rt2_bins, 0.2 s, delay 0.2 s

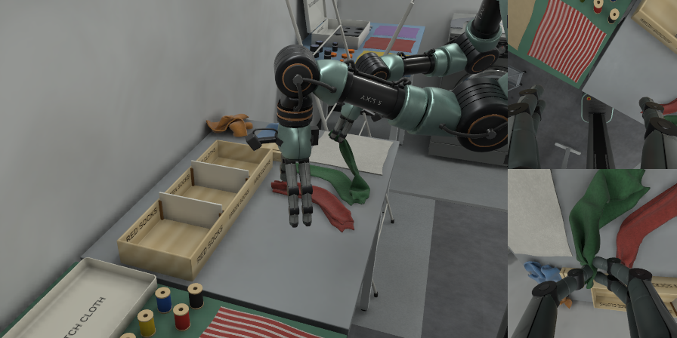R 370 -419 168, 23 -30 -93, 49 86 -15, 0, tips 0 -7 143, 12 9 145, -12 9 145. L 613 96 312, 0 0 -100, 0 -100 0, 126, tips 0 75 145, 12 -74 147, -12 -74 147. Base. Camera 774 839 800, -11 -86 -50, -99 13 -1

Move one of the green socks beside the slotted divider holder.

0 138 117 118 134 129 130 255 128 128 128 128 128 128 128 128 128 128 128 128 128 128 128 0 128 128 128 128 128 128 128 128 128 128 128 128
